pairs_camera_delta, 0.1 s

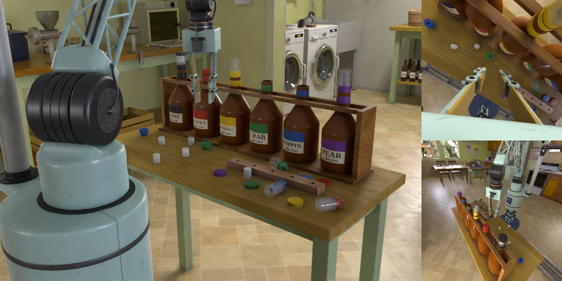R -24 -163 1638, 4 94 34, 96 6 -29, 38. Camera 586, -3 -95 -32

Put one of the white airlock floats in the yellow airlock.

position x=-25 y=+47 z=+9 rotation rx=-1.4 ry=-0.7 rz=+0.6 grip=+1
